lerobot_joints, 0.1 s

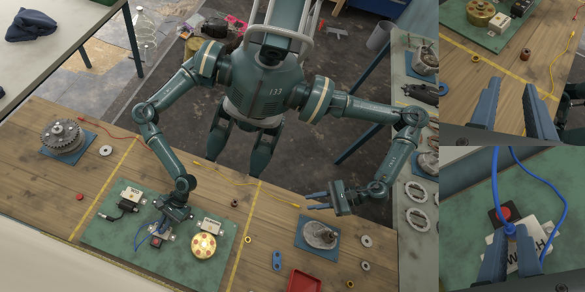R joints 70 29 -88 86 -153 71 -95, 631 -155 72, 70 -17 -69, -26 -97 -2, 11. L joints 31 101 -43 114 -29 52 -80, 383 311 218, 29 -78 -56, -94 -35 0, 26. Torso joints 385. Base. Camera 777 25 1039, -50 -9 -86, -34 93 10
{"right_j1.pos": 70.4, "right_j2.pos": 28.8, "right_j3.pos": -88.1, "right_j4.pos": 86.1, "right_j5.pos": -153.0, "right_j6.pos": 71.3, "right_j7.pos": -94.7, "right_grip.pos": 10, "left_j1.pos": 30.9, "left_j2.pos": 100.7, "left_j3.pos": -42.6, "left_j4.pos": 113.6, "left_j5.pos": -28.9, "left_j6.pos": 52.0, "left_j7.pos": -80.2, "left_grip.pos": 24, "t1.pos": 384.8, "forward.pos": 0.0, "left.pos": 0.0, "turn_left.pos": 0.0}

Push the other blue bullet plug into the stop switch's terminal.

{"right_j1.pos": 69.0, "right_j2.pos": 28.4, "right_j3.pos": -88.8, "right_j4.pos": 84.3, "right_j5.pos": -153.0, "right_j6.pos": 69.7, "right_j7.pos": -94.7, "right_grip.pos": 0, "left_j1.pos": 30.7, "left_j2.pos": 100.2, "left_j3.pos": -42.1, "left_j4.pos": 113.3, "left_j5.pos": -29.5, "left_j6.pos": 52.2, "left_j7.pos": -79.5, "left_grip.pos": 24, "t1.pos": 384.1, "forward.pos": -0.1, "left.pos": 0.0, "turn_left.pos": 0.0}
